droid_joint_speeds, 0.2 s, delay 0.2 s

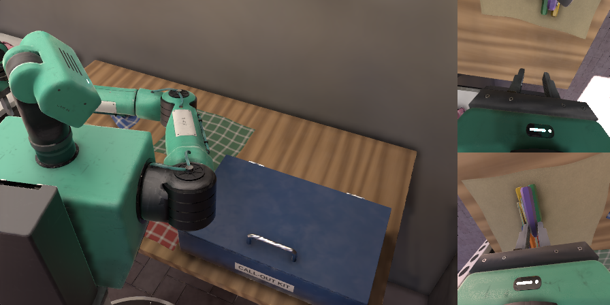R joints 78 -15 -87 81 -103 94 21, 433 246 82, 0 0 -100, 96 -28 0, 18. L joints 104 76 -103 111 93 -89 -70, 503 437 163, 0 0 -100, -96 27 0, 40. Torso joints 596. Base. Camera -495 -418 1041, 71 11 -69, 16 -99 1

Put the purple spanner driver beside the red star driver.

[0.00, 0.00, 0.00, 0.00, 0.00, 0.00, 0.00, 0.92, 0.00, 0.00, 0.00, 0.00, 0.00, 0.00, 0.00, 0.64, 0.000, 0.000, 0.000, 0.00]
